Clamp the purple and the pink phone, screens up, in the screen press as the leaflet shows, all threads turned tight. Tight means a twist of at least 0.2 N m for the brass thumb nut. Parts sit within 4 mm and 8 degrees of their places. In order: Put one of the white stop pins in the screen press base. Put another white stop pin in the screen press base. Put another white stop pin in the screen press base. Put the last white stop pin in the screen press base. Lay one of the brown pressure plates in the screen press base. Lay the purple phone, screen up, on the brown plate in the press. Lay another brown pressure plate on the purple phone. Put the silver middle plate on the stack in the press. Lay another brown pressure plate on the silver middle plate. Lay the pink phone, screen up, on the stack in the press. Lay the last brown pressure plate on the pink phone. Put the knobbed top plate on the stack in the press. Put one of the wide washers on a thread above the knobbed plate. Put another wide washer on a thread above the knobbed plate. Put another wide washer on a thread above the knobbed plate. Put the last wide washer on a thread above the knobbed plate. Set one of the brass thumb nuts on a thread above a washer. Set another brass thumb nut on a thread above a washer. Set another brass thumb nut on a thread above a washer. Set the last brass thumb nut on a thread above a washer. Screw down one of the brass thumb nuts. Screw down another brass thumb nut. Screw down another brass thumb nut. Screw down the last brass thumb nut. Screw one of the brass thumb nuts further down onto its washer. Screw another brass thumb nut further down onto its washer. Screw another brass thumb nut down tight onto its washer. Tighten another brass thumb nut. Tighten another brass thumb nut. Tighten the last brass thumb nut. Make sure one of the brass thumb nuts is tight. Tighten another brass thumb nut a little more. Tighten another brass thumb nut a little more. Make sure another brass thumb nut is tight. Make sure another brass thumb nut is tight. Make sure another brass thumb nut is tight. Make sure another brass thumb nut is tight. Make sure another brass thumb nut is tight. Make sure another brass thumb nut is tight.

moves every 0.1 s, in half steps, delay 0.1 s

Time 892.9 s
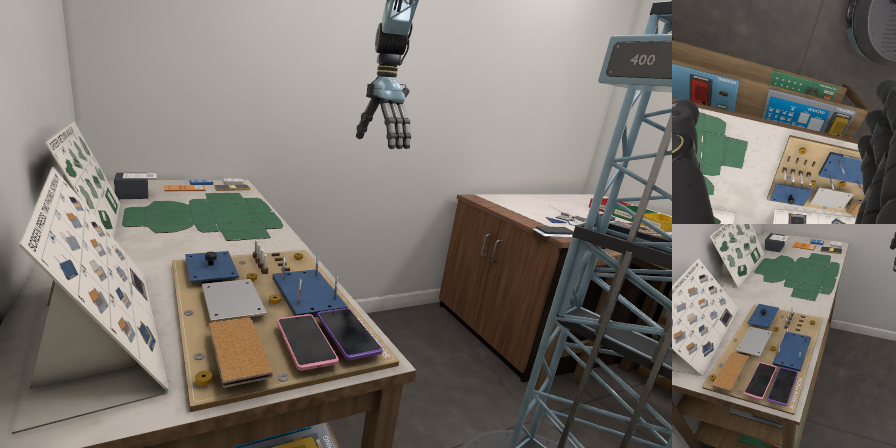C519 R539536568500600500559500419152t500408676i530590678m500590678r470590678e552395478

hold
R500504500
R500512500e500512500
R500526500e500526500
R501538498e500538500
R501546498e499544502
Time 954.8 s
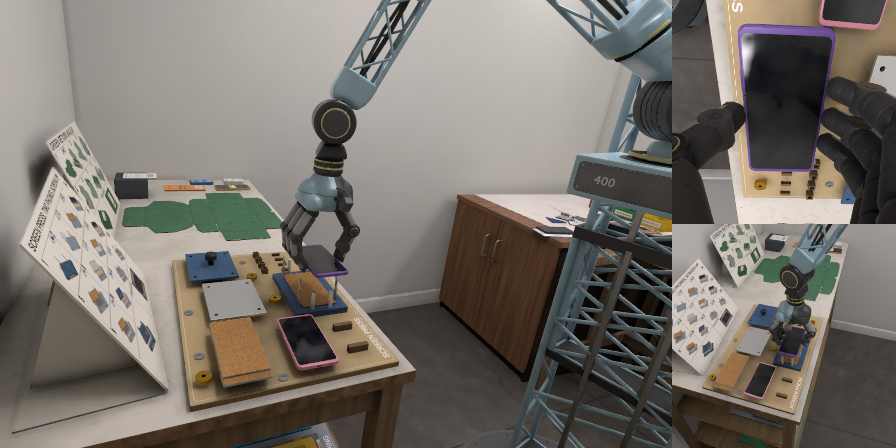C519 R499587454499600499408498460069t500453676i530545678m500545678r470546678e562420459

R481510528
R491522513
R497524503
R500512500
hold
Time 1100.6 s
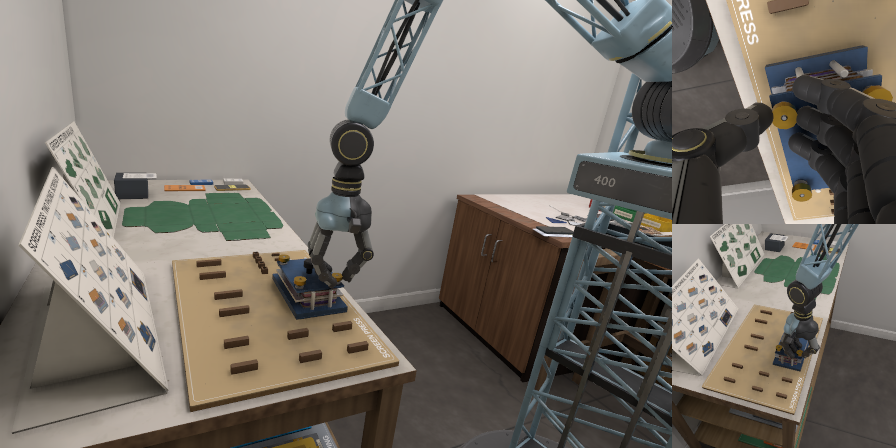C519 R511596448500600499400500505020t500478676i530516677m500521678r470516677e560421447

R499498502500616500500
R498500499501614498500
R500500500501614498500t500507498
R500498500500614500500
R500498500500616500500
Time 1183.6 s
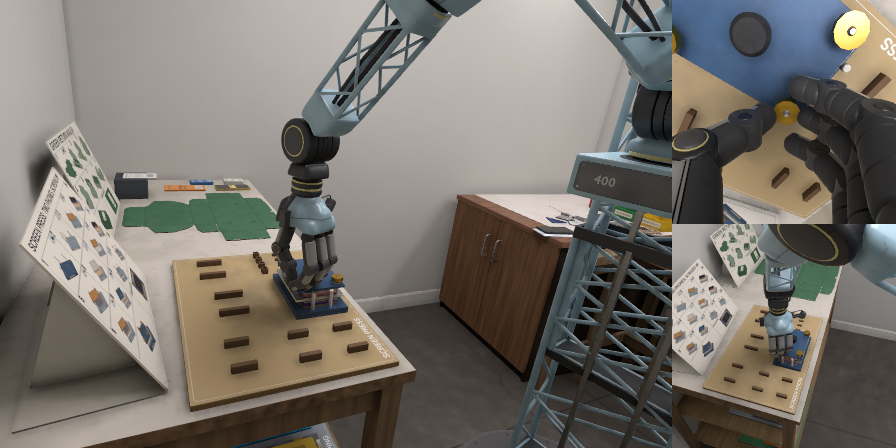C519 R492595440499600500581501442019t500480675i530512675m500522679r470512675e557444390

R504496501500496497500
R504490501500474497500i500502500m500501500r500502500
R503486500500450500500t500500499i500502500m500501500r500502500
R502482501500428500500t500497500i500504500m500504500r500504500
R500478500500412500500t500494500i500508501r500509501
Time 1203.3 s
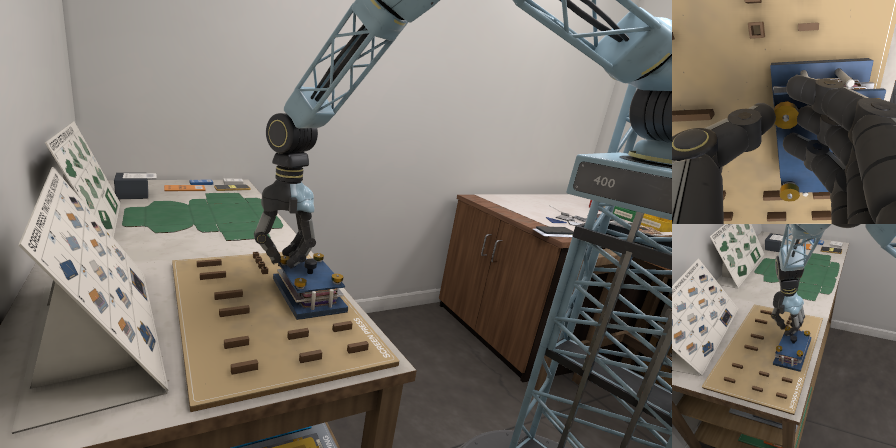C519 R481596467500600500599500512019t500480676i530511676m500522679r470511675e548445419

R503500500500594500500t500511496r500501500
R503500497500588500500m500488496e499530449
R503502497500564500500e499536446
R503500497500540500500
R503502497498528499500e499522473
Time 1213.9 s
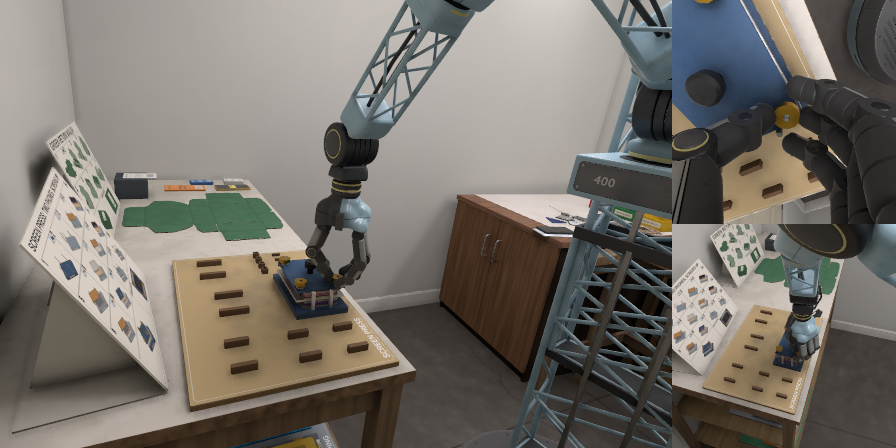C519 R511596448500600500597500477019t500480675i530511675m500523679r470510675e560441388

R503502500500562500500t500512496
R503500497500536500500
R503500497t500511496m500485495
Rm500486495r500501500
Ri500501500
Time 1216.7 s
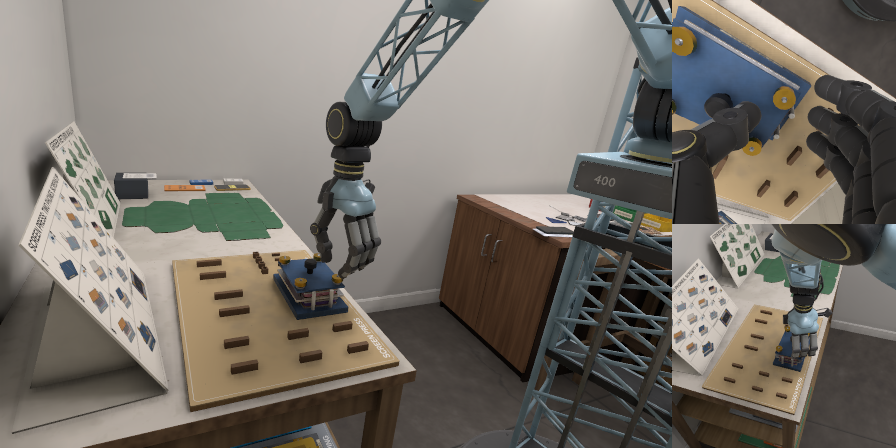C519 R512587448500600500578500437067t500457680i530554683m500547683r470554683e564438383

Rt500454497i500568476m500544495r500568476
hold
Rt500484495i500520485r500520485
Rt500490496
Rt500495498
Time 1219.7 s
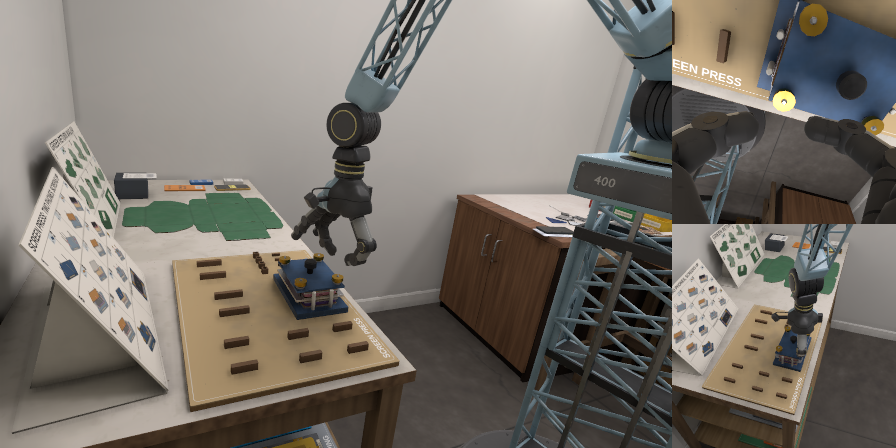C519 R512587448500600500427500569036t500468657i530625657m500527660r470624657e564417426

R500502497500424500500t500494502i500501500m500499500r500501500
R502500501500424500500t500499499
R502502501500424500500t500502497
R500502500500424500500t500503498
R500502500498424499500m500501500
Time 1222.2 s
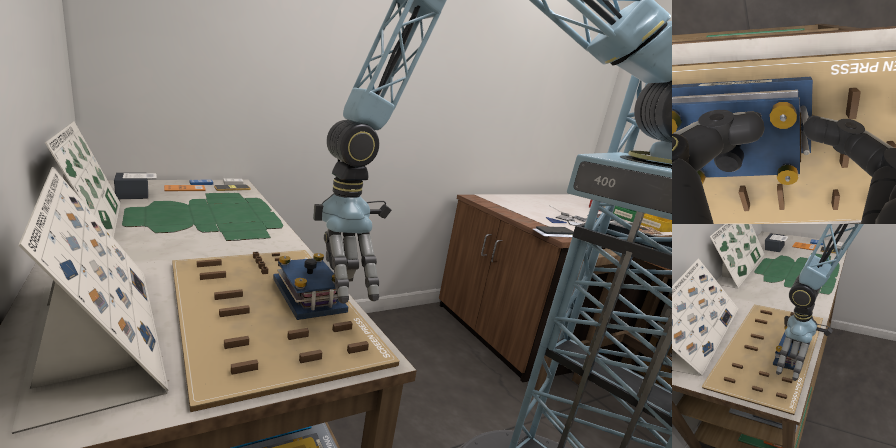C519 R512596448500600500529500404033t500471658i530624657m500527660r470624657e561423463

R501524498500498500500
R501520498
hold
hold
hold
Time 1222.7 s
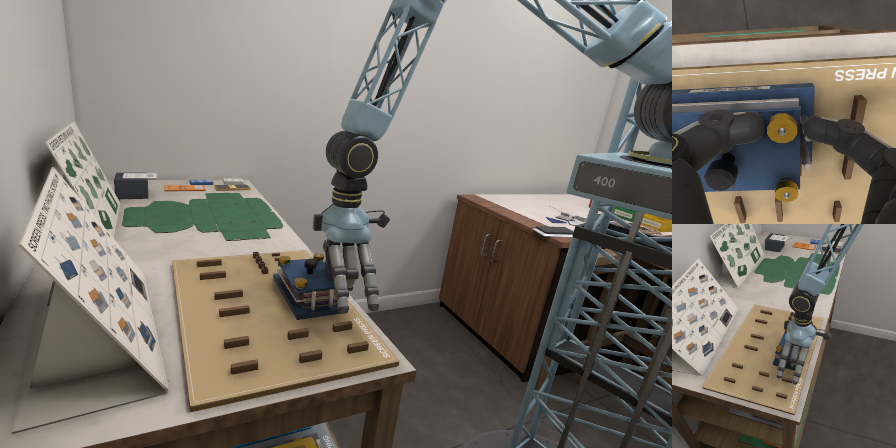C519 R512601448500600500530500404033t500471658i530624657m500527660r470624657e559427462

R500500500
Rt500504500m500498500
Rt500507500m500495500
Rt500510500m500492500
Rt500511500m500489500
Rt500499499m500499499r500500501
Rt500502496i500497503m500493495r500497503
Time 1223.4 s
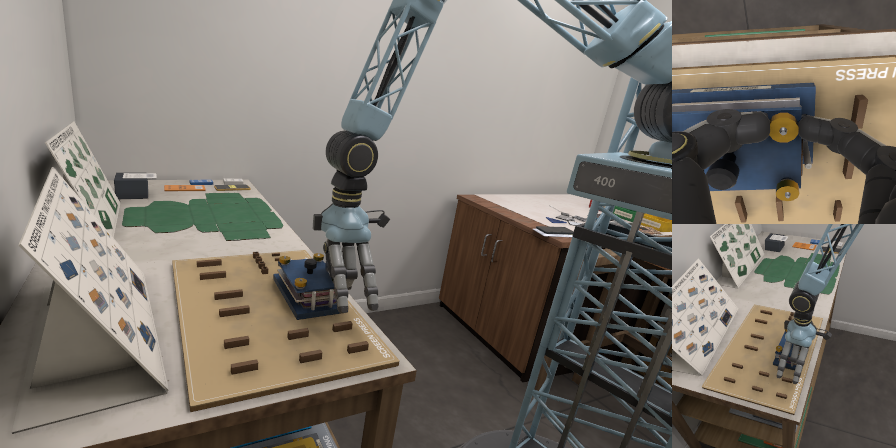C519 R512601448500600500529500404019t500478659i530624657m500521661r470625657e559427463

Rt500507493i500495505m500484489r500493506
Rt500513492i500492506m500479488r500493506
R500498500500502500500t500512493i500492506m500482490r500492506
R500496500500508500500t500515493i500492506m500479490r500492506
R500496500500516500500i500492505r500492506
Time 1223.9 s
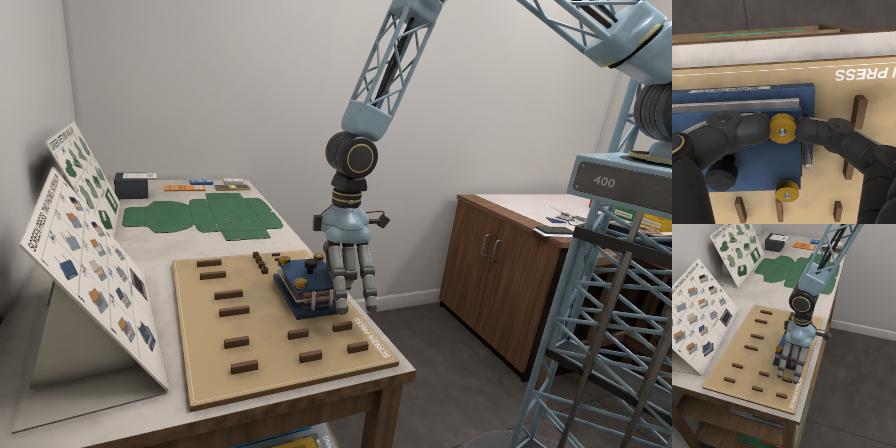C519 R512601448500600500528500404018t500477657i530616664m500518658r470616664e559427462

R500496500502526501500i500492505r500492505
R500498500502534501500i500492505m500479489r500492505
R498498499500536500500i500492505r500492505
R500498500500534500500i500492505r500492505
R500498500500522500500i500492504r500492505
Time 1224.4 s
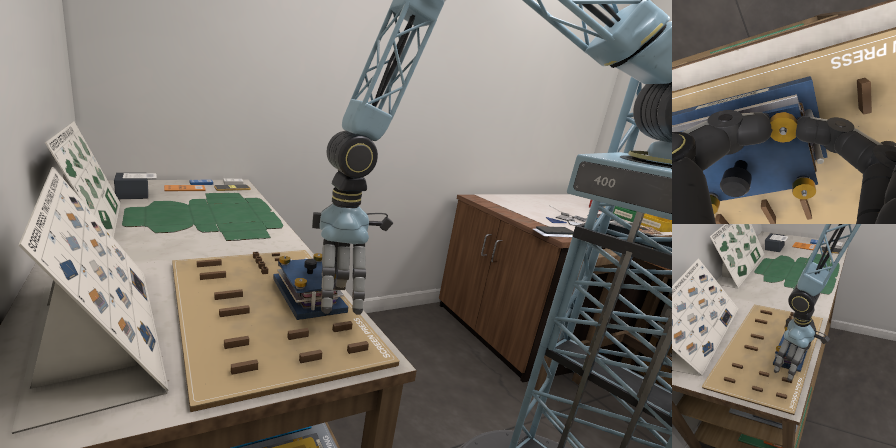C519 R512601448500600500502500400017t500478657i530604671m500519659r470605671e558426458

R501498498i500492504m500478488r500494503
hold
hold
R501498498500520500500i500498501r500498501
R498498499500538500500
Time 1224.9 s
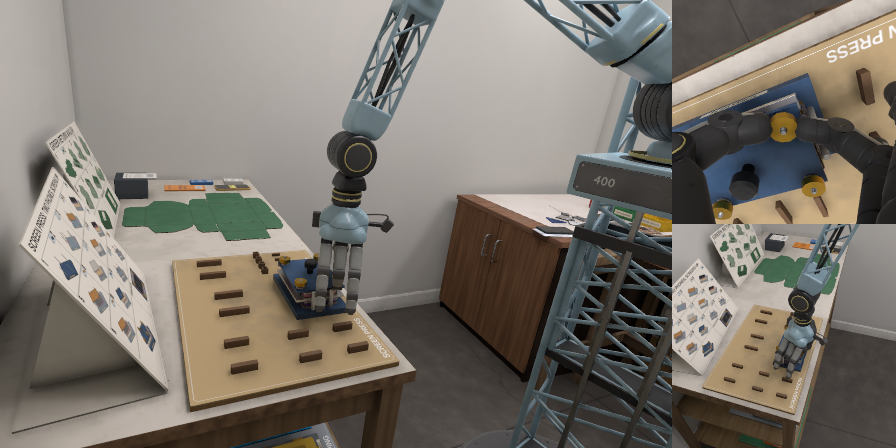C519 R512601448500600500496500400017t500478657i530596676m500519659r470597675e558426458

R498498499500544500500
R500498500500542500500
R501498498500528500500
hold
hold
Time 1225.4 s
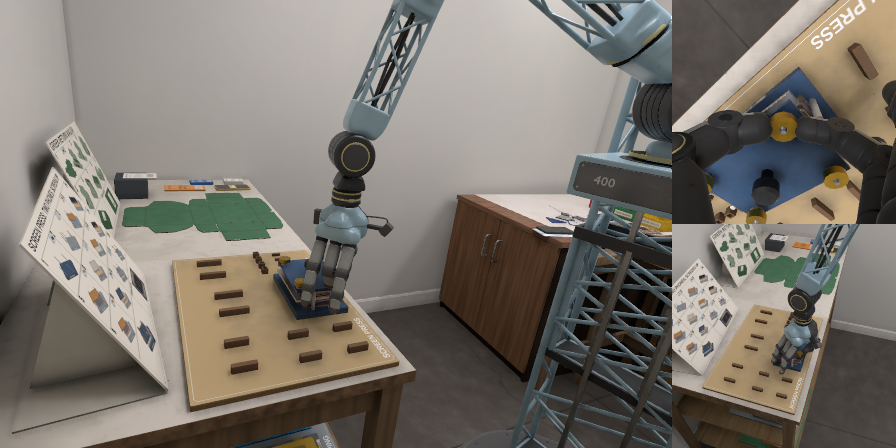C519 R512601448500600499465499406018t500478657i530595676m500519659r470596676e558425454

R498500499502522501500
R498500499500542500500
R500498497501550498500e497498466
R501498498501548498500
R500498497500530500500
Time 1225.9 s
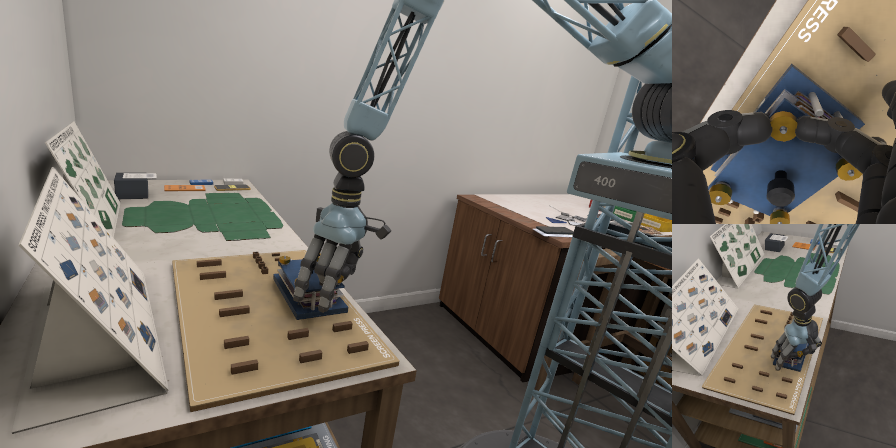C519 R512601448500600500440500420017t500478657i530595676m500518659r470598675e557425449

R500500500500512500500r500496502
hold
hold
hold
R500498500t500511495m500484492r500496502
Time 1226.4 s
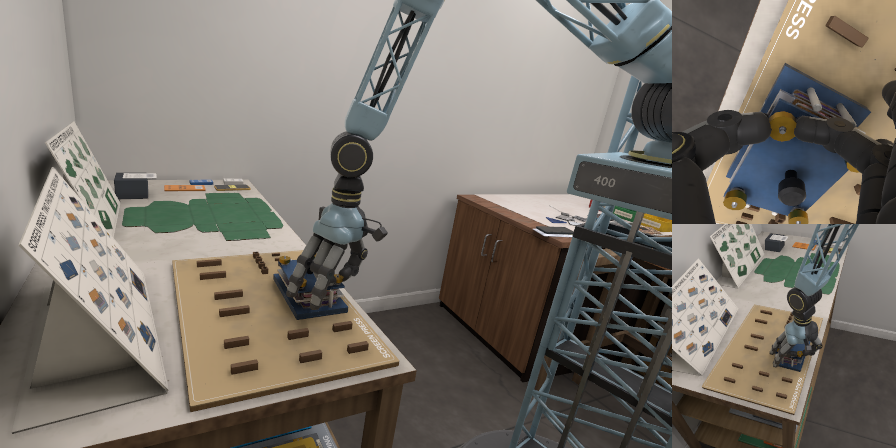C519 R512601448500600499433499425017t500477658i530595676m500518659r470602673e557425449

R501496498t500504498m500494497r500499501
Rt500499500m500499500r500500501
Rm500500499r500499500
Rt500499499m500500499r500500499
R500498500m500500499r500498501
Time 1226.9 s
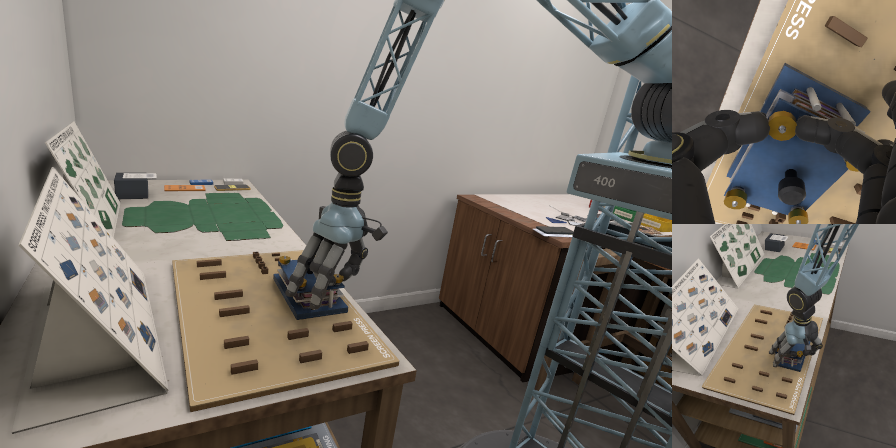C519 R512601448500600499433499426021t500475658i530595676m500520660r470604673e558425448

Rt500498499m500502499r500499500
Rt500494500i500510495m500507500r500507496
Rt500494500i500517491m500508500r500509495
Rt500496500i500520488m500505501r500517489
R500486500t500499500i500516489r500513490
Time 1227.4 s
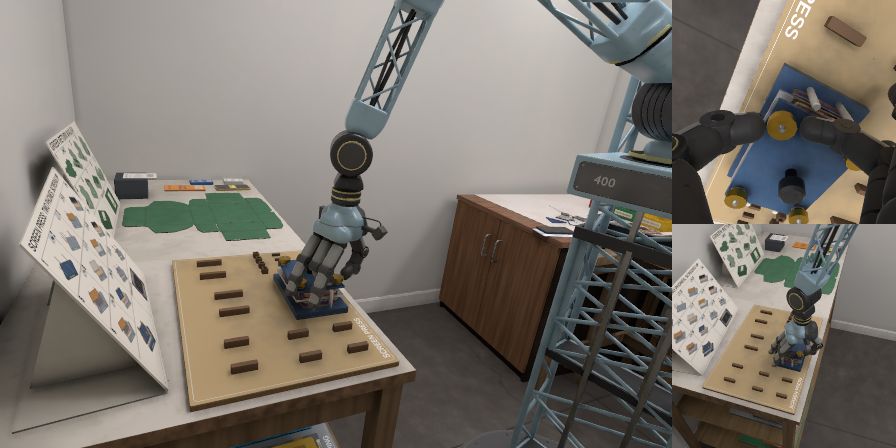C519 R512600448500600500433500426033t500470658i530606670m500526659r470611668e558425448

R500470500500502500500t500501500i500514490r500507494
R488460495500510500500i500510492r500505496
R471462488500522500500r500503497
R455478482500532500500
R444496479500538500500r500505496
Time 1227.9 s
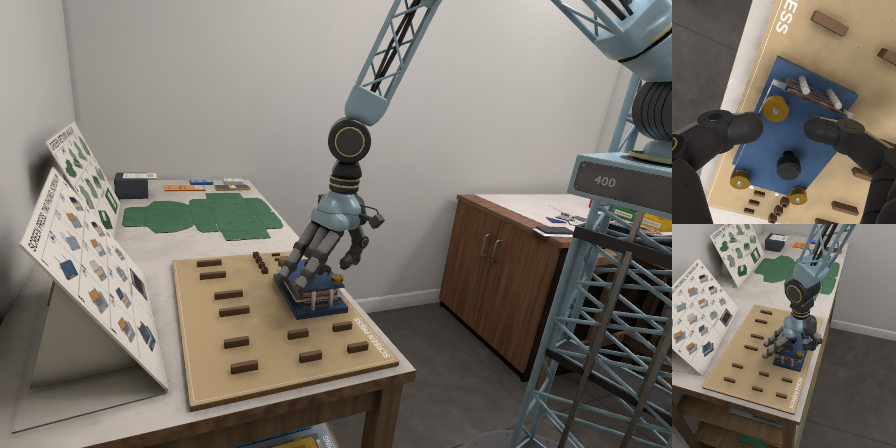C519 R509593447500600500427499432033t500470657i530623658m500527660r470618663e561420446

R440508475500542500500i500501499r500504496
R438514474500544500500
R452512480500534500500r500505496
R471510488500520500500r500510492
R488504495500510500500
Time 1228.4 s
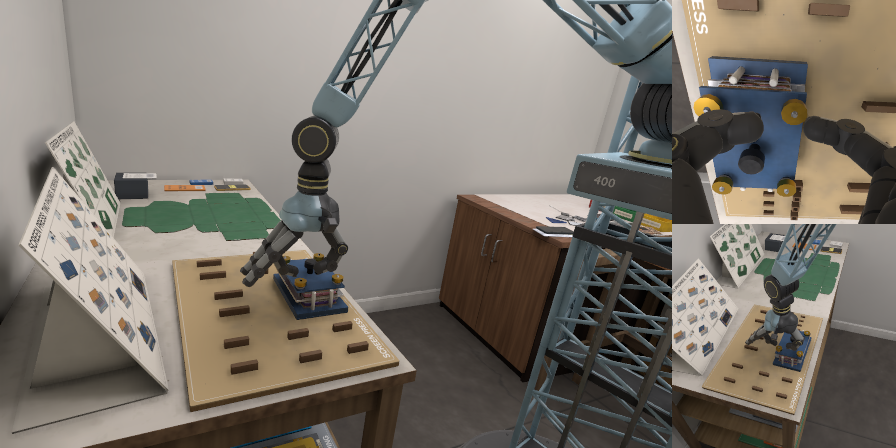C519 R493595440501600500407500464033t500470658i530625657m500527660r470618663e555428436

R496502499r500504496
Rr500501499
hold
R502500501
R502508501502504501500
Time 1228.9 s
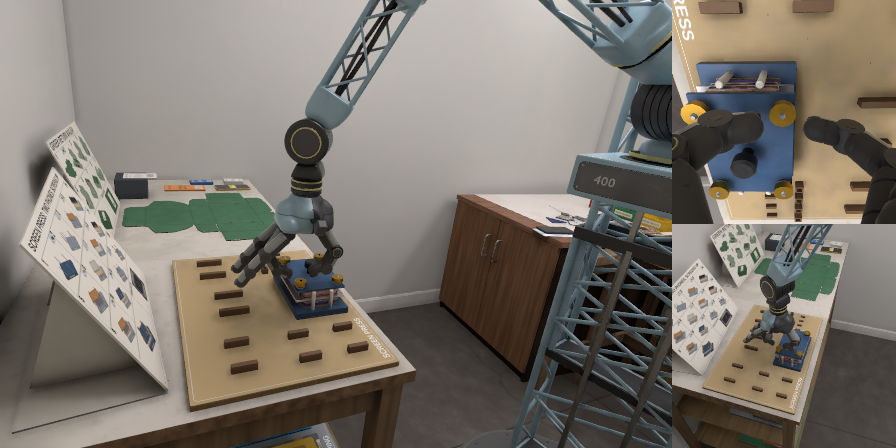C519 R492595440501600500406500466033t500470658i530625657m500527660r470625657e555429435

R500520500502508501500
R500526497500508500500
R498524499
R500516500
hold
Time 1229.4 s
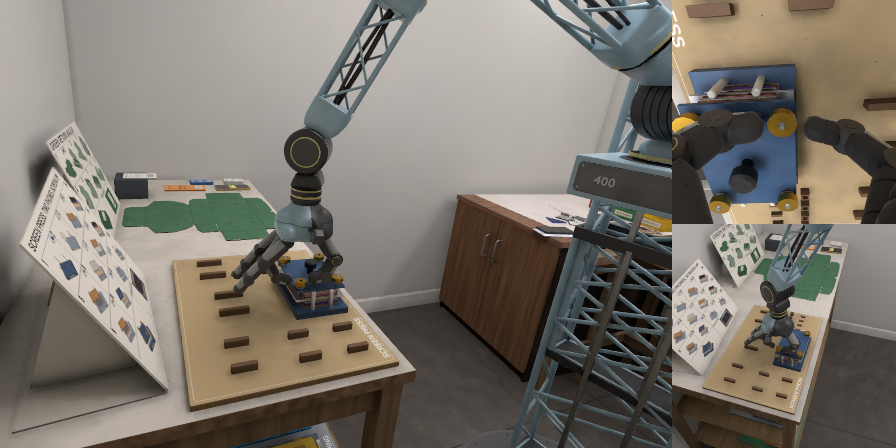C519 R492601440500600500404500471033t500470658i530625657m500527660r470625657e552433435

hold
hold
Rt500503500m500498500
Rt500506500m500494500
Rt500509500m500491500
Rt500511500m500489500
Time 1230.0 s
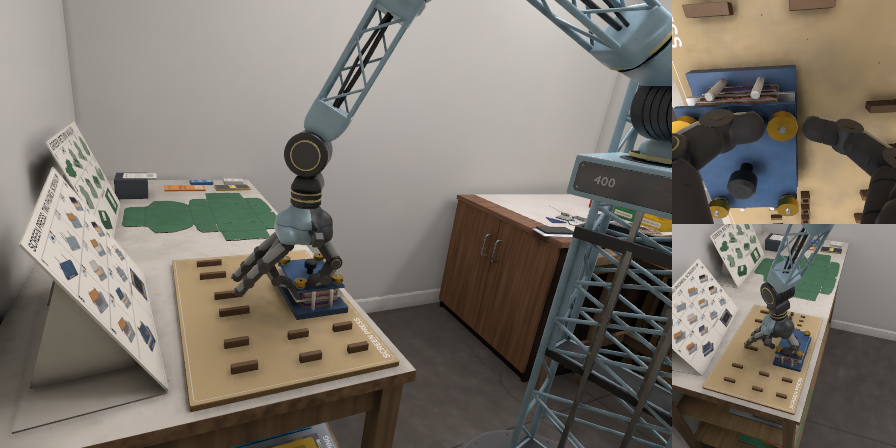C519 R492601440500600500404500471027t500474658i530625657m500524660r470625657e552433435

Rt500499499m500500499
Rt500502497i500496504m500493495r500496504
Rt500508493i500493506m500484489r500493506
Rt500513492i500493506m500479487r500493506
R500498500500502500500i500492506m500481489r500492506
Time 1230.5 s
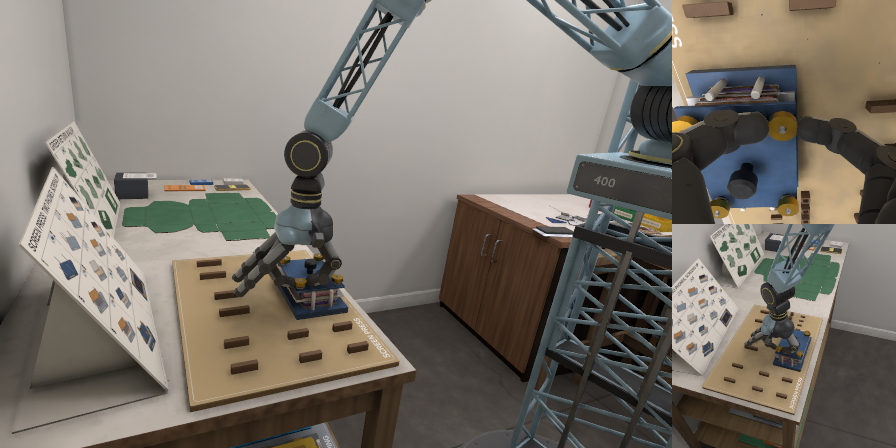C519 R492601440500600500404500471021t500475657i530622659m500520658r470622659e552433435

R500496500500508500500t500515494i500492506m500479490r500492506
R500496500500516500500i500492506r500492506
R500496500500526500500i500492505r500492505
R500498497499532502500t500514493i500492505m500479489r500492505
R498498499500534500500i500492505r500492505
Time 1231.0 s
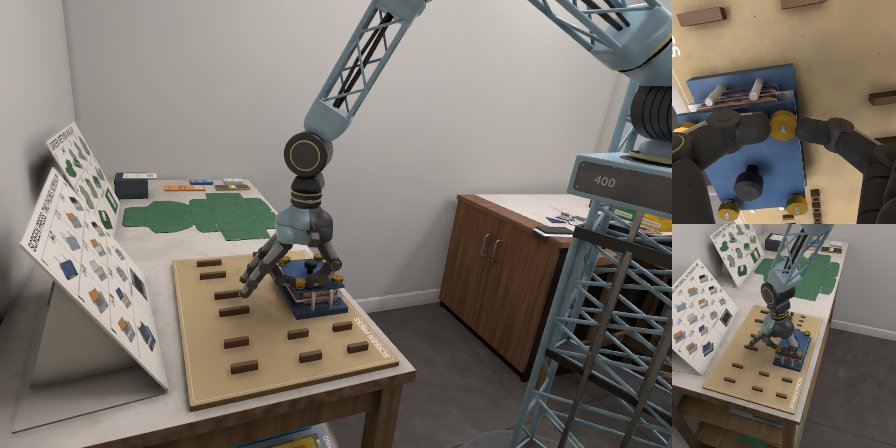C519 R492601440500600500401500486018t500477657i530609669m500518659r470609669e552433433

R500498500500530500500i500492505r500492505
R500498500500516500500
R500498500
hold
hold
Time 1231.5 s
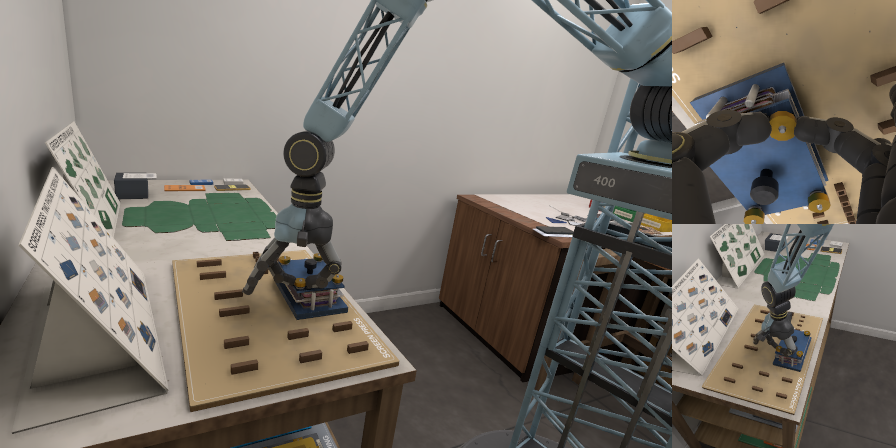C519 R492601440500600500400500502017t500477657i530600674m500518659r470600674e552433431

hold
hold
R500498500500518500500
R502498501500536500500
R502498501500544500500
R500498500500540500500
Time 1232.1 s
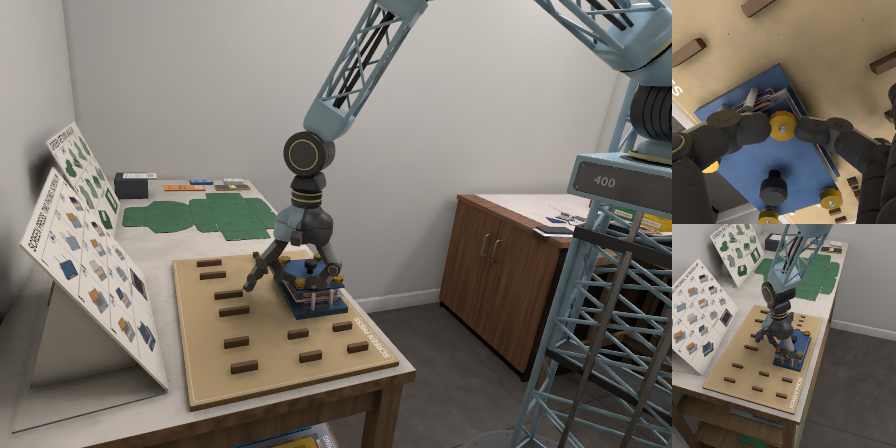C519 R492601440500600500403500523017t500477657i530600675m500518659r470600675e553433428

R500498500500524500500
hold
R500498500500502500500
hold
hold
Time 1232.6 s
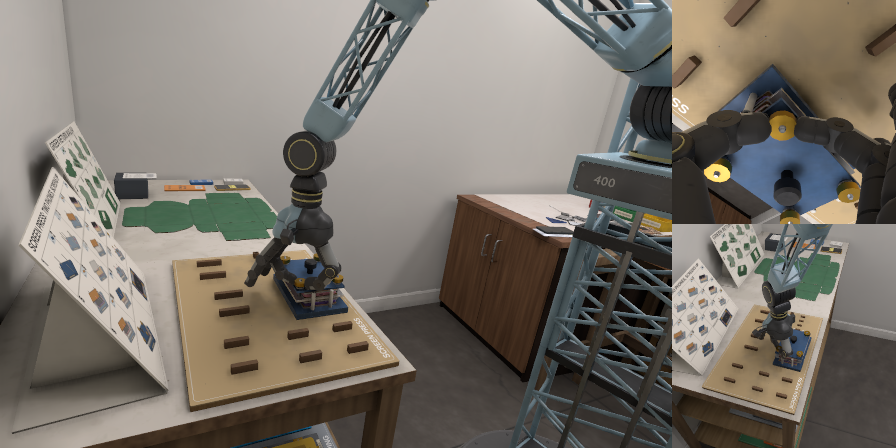C519 R492601440500600500406500534017t500477657i530600675m500518659r470600675e553434426

R500498500501518498500
R500498500501536498500
R501500498500542500500
R500500500500540500500
R500498500500526500500
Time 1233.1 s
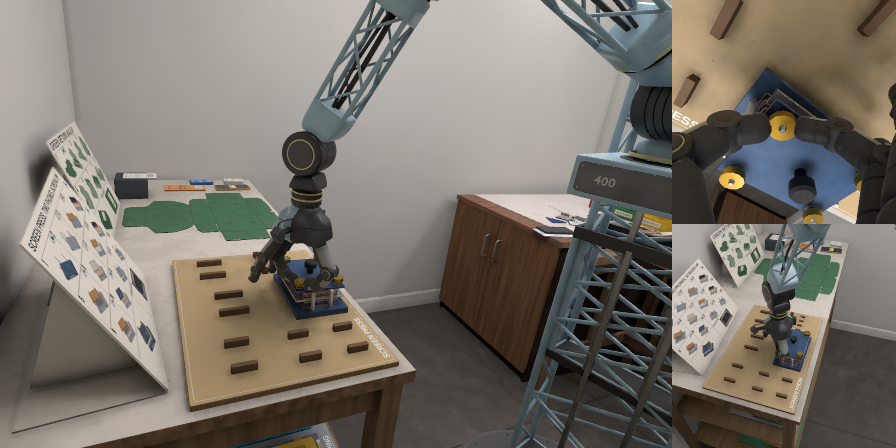C519 R492601440500600500417500555017t500477657i530600675m500518659r470600675e553434423

hold
hold
hold
hold
Rt500512493i500499500m500483491
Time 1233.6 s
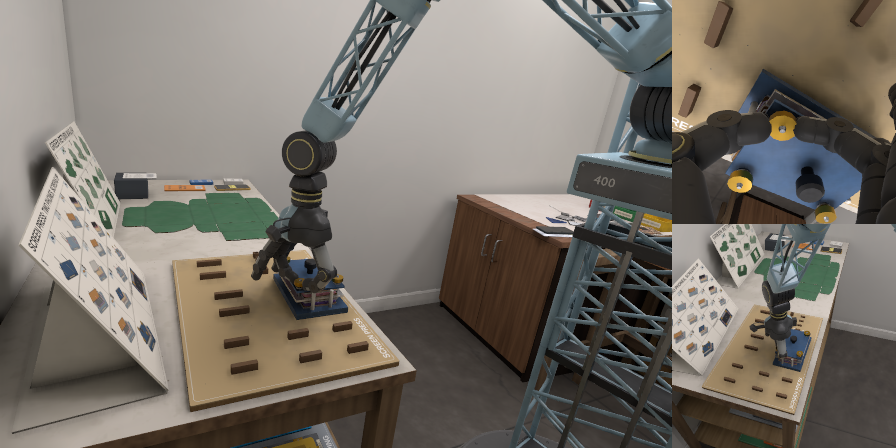C519 R492601440500600500421500561017t500477657i530600675m500518659r470600675e553435421

R502496501t500505498m500492497
Rt500499500i500501500m500499500
Ri500501500m500500499
R500498500m500500499
Rt500499499m500500499
Rt500498499m500501499
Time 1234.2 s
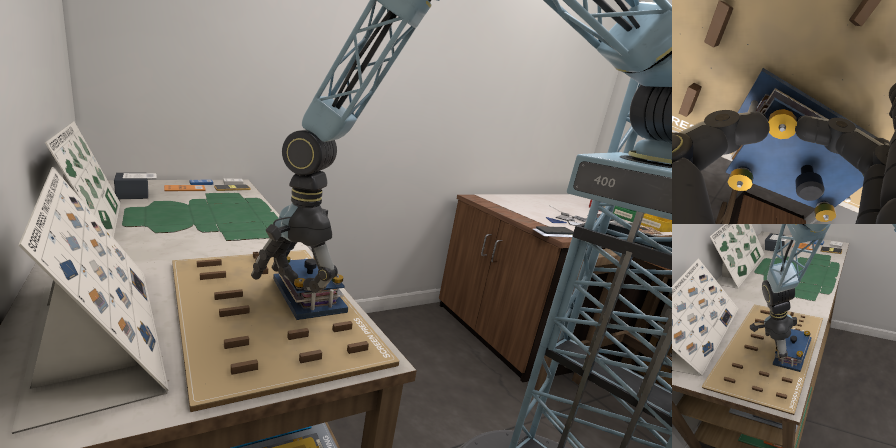C519 R492600440500600500421500561022t500475658i530600675m500520659r470600675e553434421

Rt500494501i500506497m500506500r500506497
Rt500494500i500513492m500508500r500514491
Rt500497500i500517489m500506501r500514491
R500484500500502500500i500511492r500511492e506490492
R500464503t500501500i500509493r500512491e516476490
R494456519500514500500r500510491
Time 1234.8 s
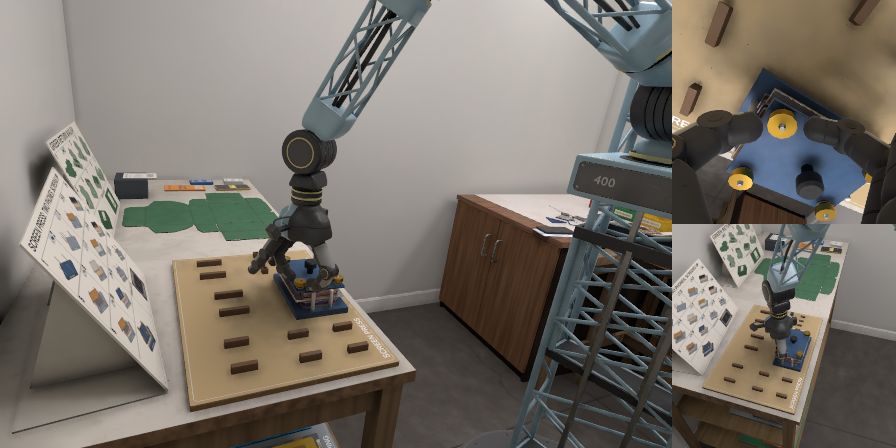C519 R492599440500600500421500562034t500470657i530613667m500527660r470613666e553434420

R485462540500530500500i500505496r500508493
R475482560498544499500i500505496
R469500573500554500500i500505496r500505496
R468512581500560500500i500505496
R465514584500562500500i500505495
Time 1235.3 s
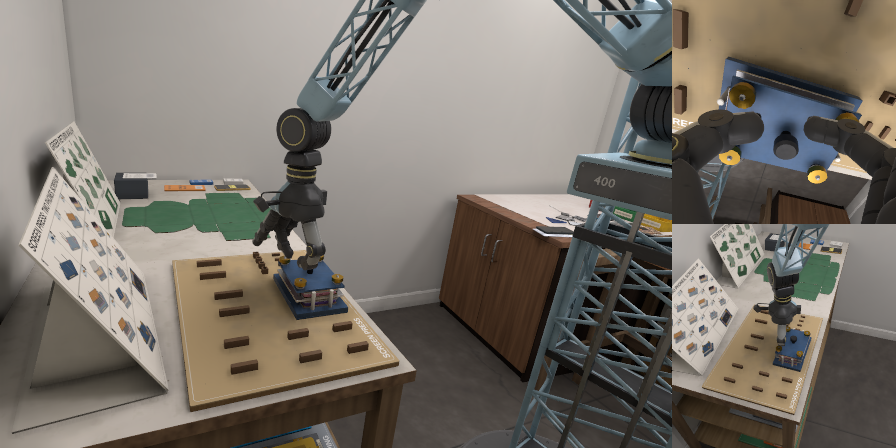C519 R487593454500600500449500586033t500471657i530620661m500527660r470622659e552435423

R473512569500550500500
R481510544502532501500i500504496
R492506522502516501500i500503497
Ri500503497
hold
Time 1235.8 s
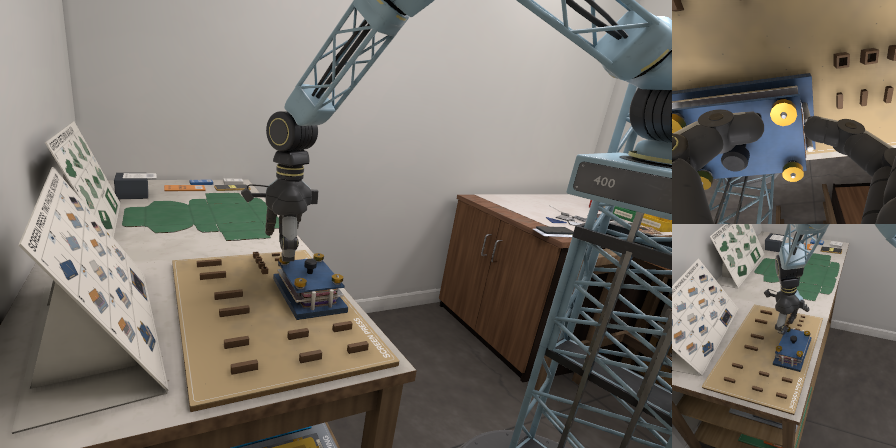C519 R481595467500600500479500598033t500471657i530620661m500527660r470625656e549441426

Ri500503497r500499500
Ri500506494
hold
R500504500500502500500
R501514498500506500500r500501500
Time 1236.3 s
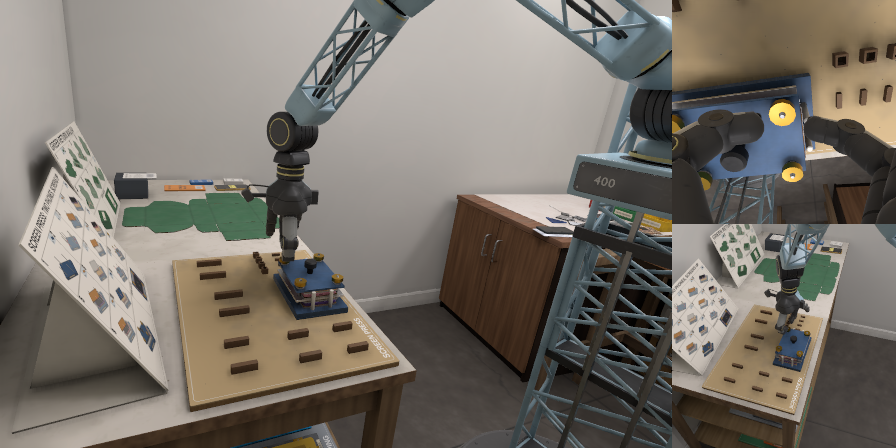C519 R481595467500600500480500598033t500471657i530618662m500527660r470624657e549441426

R501522498500506500500r500500501
R500526500500504500500r500500501
R500520500
R500510500
Rr500501499
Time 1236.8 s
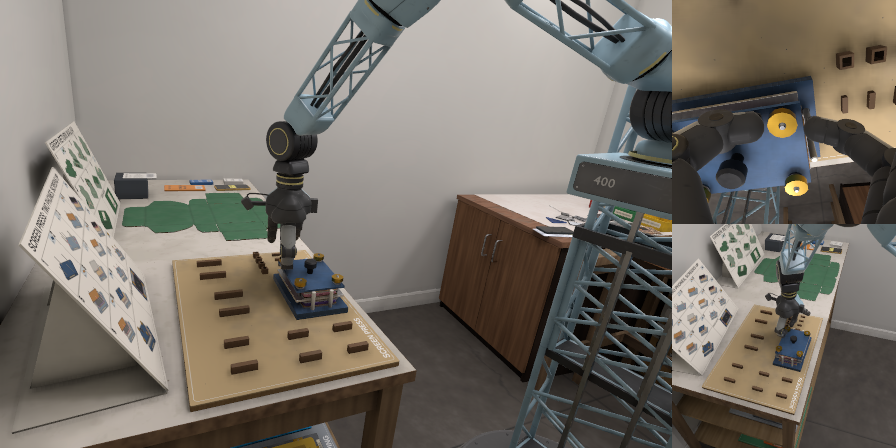C519 R481600467500600500483500599033t500471657i530619662m500527660r470624658e547445426

R500500500
hold
Rt500502500m500498500
Rt500506500m500494500
Rt500509500m500491500
Rt500511500m500489500
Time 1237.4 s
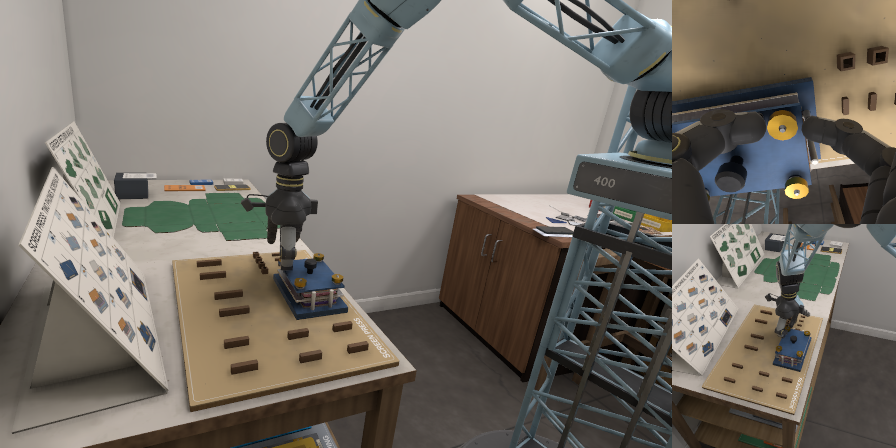C519 R481601467500600500483500599027t500474658i530619662m500524660r470623658e547445426

Rt500499500m500499500r500501499
Rt500501498i500504496m500494496r500499500
Rt500506494i500501499m500485490r500496503
Rt500513492i500497503m500478486r500493506
R500498500500502500500t500512493i500495504m500481489r500493505
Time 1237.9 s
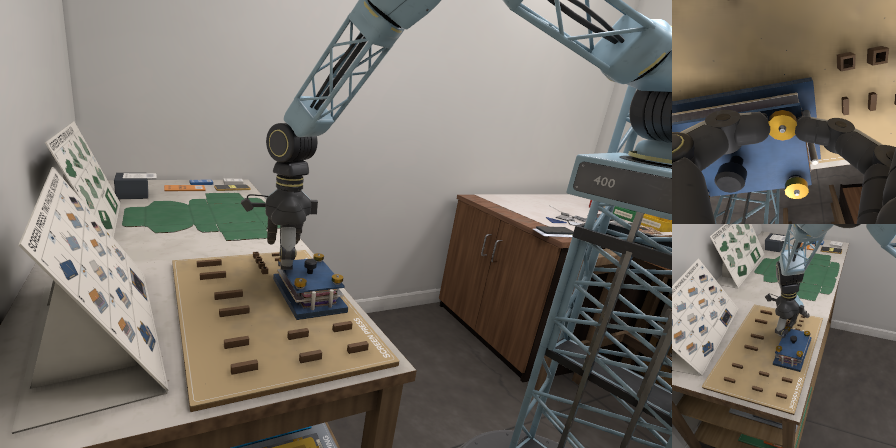C519 R481601467500600500483500599018t500477657i530616664m500518658r470616664e547445426

R498498499500508500500t500514493i500494504m500479489r500495504
R498498499500516500500i500494504r500495503
R498498499499524502500i500495504r500494504
R500498500499530502500i500493504
R500498500500532500500m500478489r500494504
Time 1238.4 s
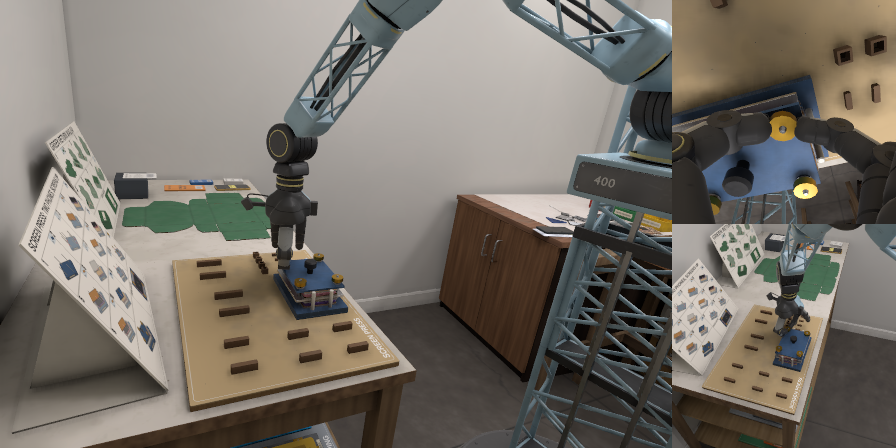C519 R481601467500600499497501600017t500477657i530609669m500518658r470608670e547446425

R500498500501528498500
R500498500500516500500t500514493i500495502
Ri500495503m500478488r500499500
Ri500494503
hold
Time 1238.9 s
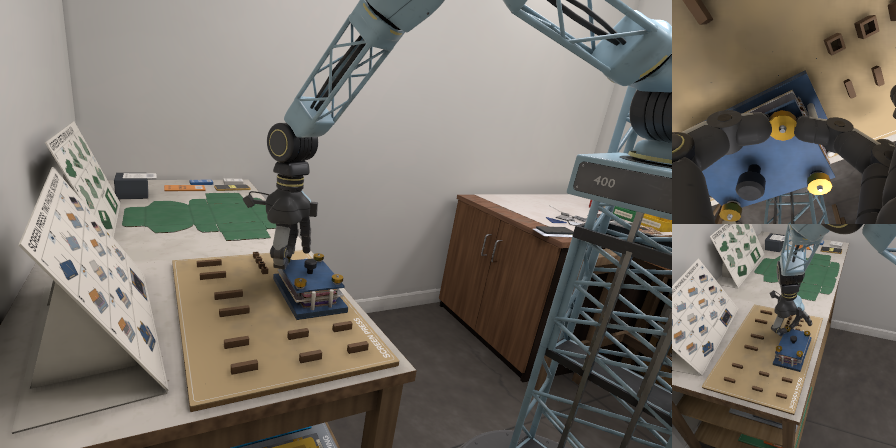C519 R481601467500600500513501599017t500477657i530599675m500518659r470603673e547447423

R500498500500506500500r500497501
R500498500500520500500i500498501r500495502
R500500500500534500500
R500500500500540500500i500498501r500495502
R500500500500536500500
